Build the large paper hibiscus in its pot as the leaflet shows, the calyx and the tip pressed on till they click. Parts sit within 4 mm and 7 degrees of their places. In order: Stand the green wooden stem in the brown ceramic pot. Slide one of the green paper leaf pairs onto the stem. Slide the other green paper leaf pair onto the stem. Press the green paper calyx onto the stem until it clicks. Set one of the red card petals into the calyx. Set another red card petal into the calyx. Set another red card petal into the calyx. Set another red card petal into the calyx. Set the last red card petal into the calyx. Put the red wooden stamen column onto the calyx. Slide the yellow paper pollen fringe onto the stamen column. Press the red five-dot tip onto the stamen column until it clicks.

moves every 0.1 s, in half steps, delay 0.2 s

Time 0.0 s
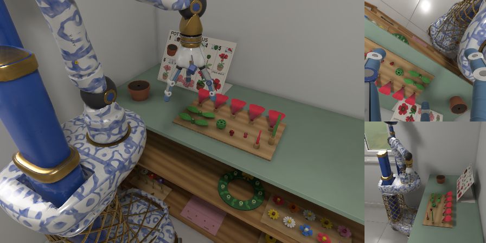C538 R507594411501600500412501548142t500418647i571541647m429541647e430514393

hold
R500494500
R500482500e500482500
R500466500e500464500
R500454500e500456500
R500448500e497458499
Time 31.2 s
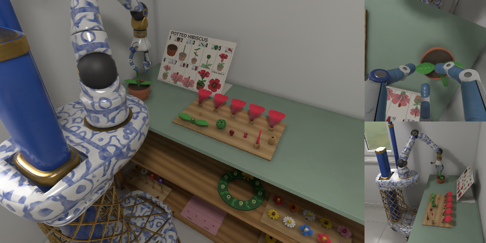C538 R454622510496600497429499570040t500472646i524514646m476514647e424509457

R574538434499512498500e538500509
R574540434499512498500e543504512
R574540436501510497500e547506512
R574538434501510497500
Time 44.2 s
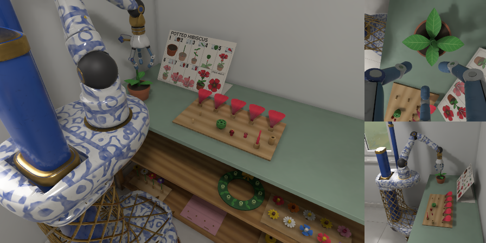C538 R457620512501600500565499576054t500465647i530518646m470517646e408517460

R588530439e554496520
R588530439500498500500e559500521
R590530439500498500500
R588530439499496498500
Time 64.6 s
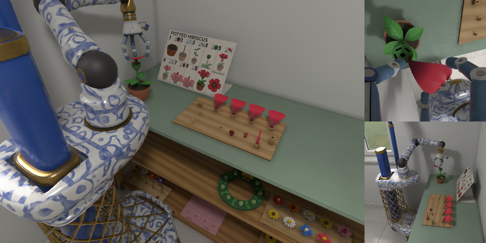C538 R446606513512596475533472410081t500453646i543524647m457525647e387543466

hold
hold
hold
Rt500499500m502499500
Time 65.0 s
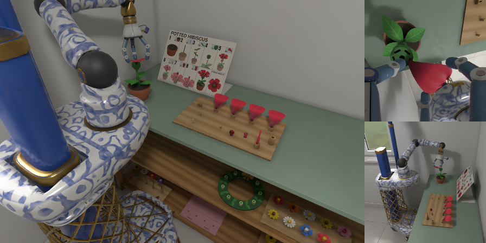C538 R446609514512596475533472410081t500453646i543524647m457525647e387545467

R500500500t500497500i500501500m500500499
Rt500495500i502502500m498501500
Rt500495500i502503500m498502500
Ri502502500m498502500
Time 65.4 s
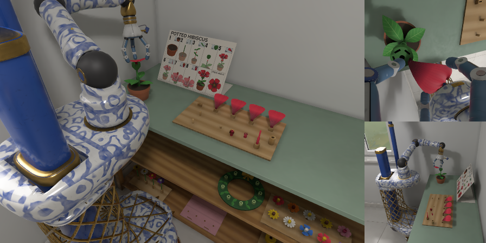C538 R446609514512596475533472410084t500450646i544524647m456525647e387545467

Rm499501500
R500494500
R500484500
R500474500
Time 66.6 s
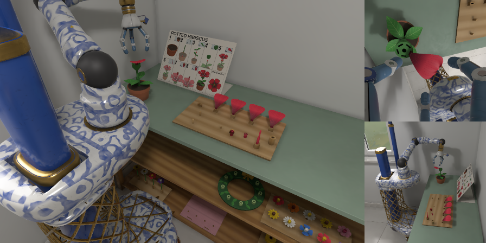C538 R446599514512596475533472410089t500447646i545526647m454526647e389540465

R541504489505474507500e511486500
R566504482505460509500e520478501
R582506478505448509500
R593510476505440509500
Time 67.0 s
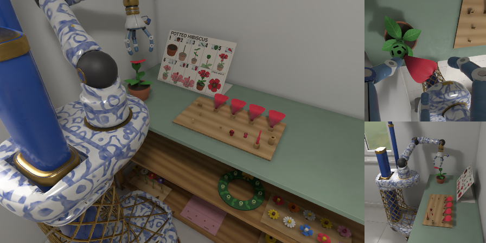C538 R455600512512597479550476417089t500447646i545526647m454526647e392537466

R599516474507436508500
R599530474507436506500
R595544475506438504500e561472514
R593550476508438504500e566478516
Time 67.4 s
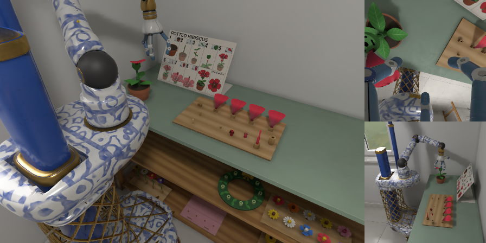C538 R476604507512599489584484448089t500447646i545526647m454526647e404527467

R593550476507438502500
R593550476506440500500
R592550479508440497500
R592552477507440495500
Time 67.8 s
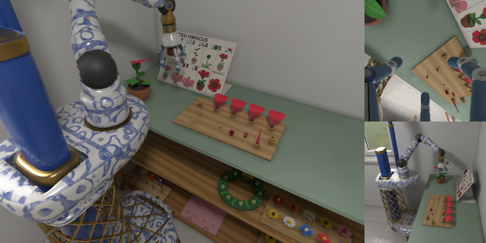C538 R497615502512599499599488491089t500447646i546526647m454526647e421523471

R592550477507440495500e598496506
R593550476507440495500e603502502
R593550476508440493500e607506495
R593550476507440491500
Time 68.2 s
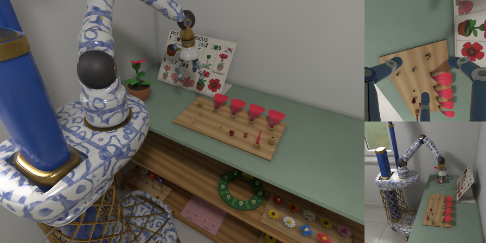C538 R517627497513599508592485536089t500447646i546526647m454526647e443522472

R592548479507442489500
R584546479507446489500
R572540482505454490500
R555530486505466492500
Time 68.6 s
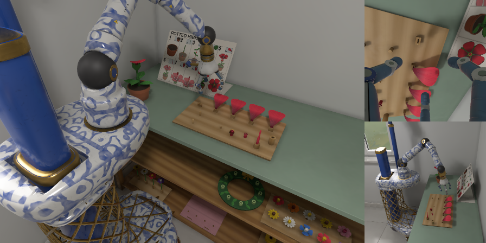C538 R535637493513598517570479568089t500447646i545526647m454526647e461524470

R537520491504476494500
R520508497
R506502500
hold
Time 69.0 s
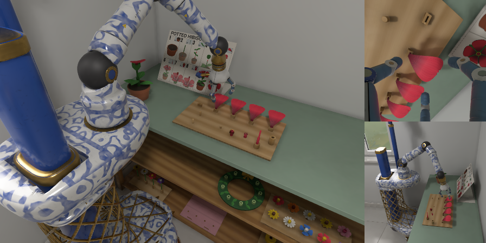C538 R546643490513597522551474582089t500447646i545526647m454526647e476528467

hold
R496520495499498498500
R494538489e512514504
R496538489502500499500e514516503
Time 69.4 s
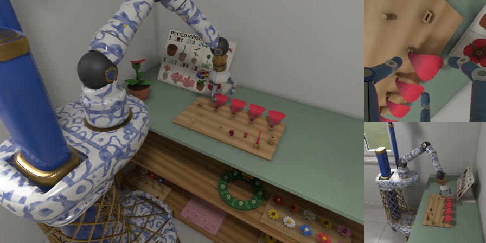C538 R546645490514596523551474582089t500447646i545526647m454526647e477529466

R495530493
R499518498
R503508503
R503502508
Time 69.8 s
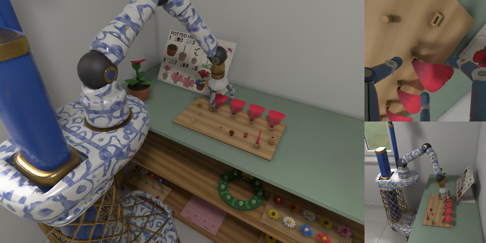C538 R545652488514596523550473582089t500447646i545526647m454526647e480532467

R503500509t500503500i498499500m502499500
R505500509t500505500i496498500m504498500
R504500505t500505500
R503500503t500501500i499499500m501500500
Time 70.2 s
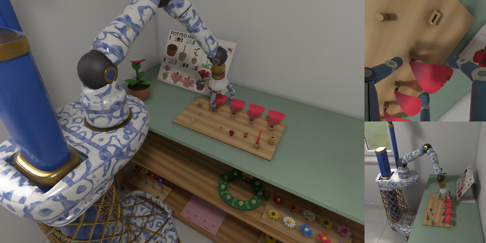C538 R546652490514596523551473582086t500449646i544526647m456525647e480534468

Rt500501500i498499500m503499500
hold
Rt500502500i496498500m504498500
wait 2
R499498498
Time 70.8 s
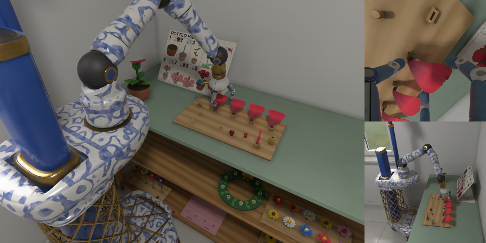C538 R546652491514596523550473582081t500453646i543524647m457524647e480534468

R497496497
R497494497
R499492498
R500492500
R500492500
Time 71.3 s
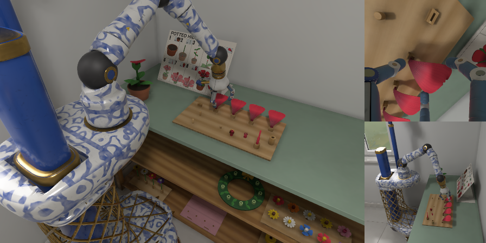C538 R546651490514596523550473582081t500453646i543524647m457523647e480533468

R500494500
hold
hold
R502494499
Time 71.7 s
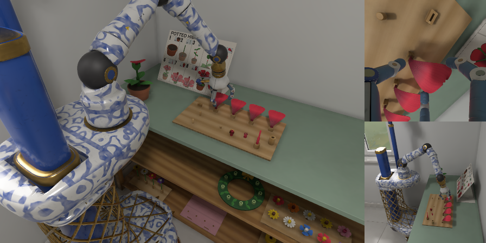C538 R546650490514596523550473582081t500453646i543523647m457523647e479532467

R502486499
R500482500
R498478501
R498472501
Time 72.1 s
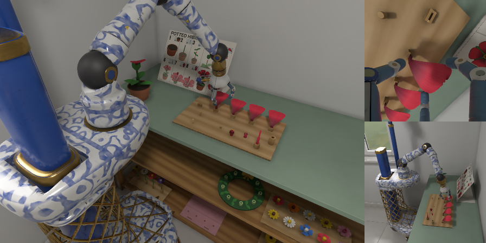C538 R546647490514596523551473582081t500453646i543523647m457523647e479531467

R496468501
R483470506
R465474515498498501500
R441470526498494501500e448472504
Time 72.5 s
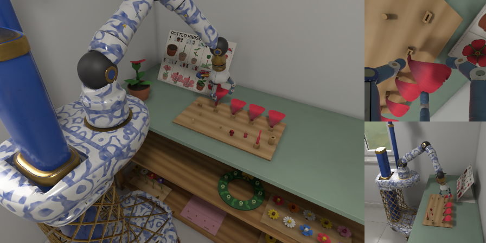C538 R544641491514596524551472582081t500453646i543523647m457523647e475527466

R425462532500494500500e436462500
R413454536500492500500e427458493
R408452539499492503500
R406452539499492503500
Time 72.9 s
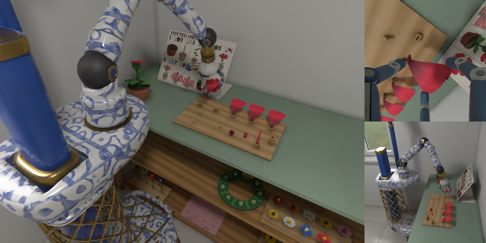C538 R529632497513596524546472584081t500453646i543523647m457523647e461518465

R406452539499492503500
R406452539499492503500
R406452541498492501500e426476478
R406452541498494501500e428480478
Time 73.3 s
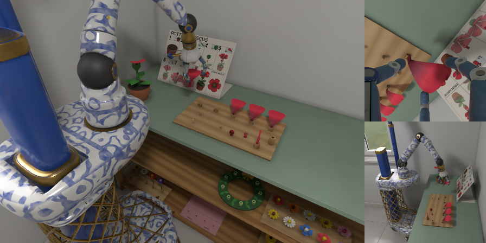C538 R508622506511596525541473587081t500453646i543523647m457523647e445510460

R406452541499494503500e436480472
R408452539499492503500e444484470
R408452539499492503500e446486471
R406452541498492501500
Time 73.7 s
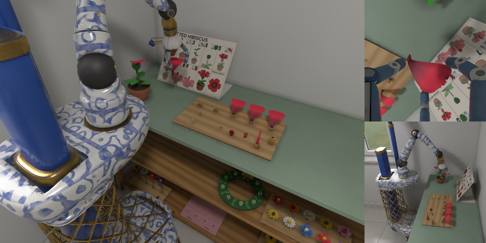C538 R489612514509597524538474589081t500453646i543523647m457523647e434507455

R406454541500492500500
R406460541501492502500
R406468539499492503500
R410484540501492502500e461510498
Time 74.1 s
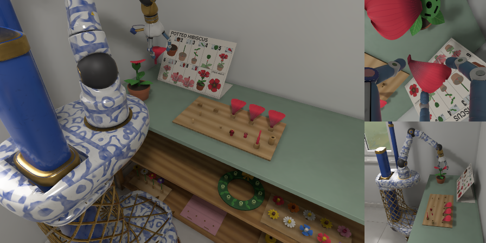C538 R466601524508597525532474591081t500453646i543523647m457523647e421504448

R420498536501492502500
R440504527
R461508516500496500500
R481506507
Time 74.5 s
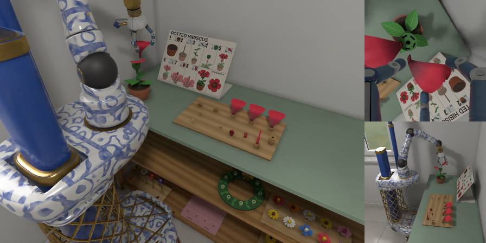C538 R449599531506597525528475593081t500453646i543523647m457523647e414506448

hold
R500500500
hold
R500502500
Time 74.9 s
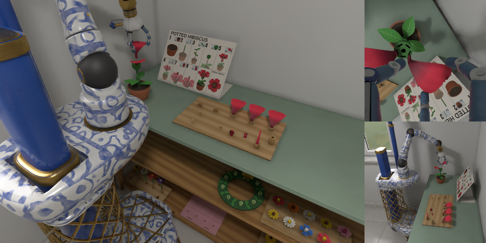C538 R445600533506597525526475593081t500453646i543523647m457523647e412507448

R502512499504502499500
R502522499506502498500
R500522500
R502518499502500499500
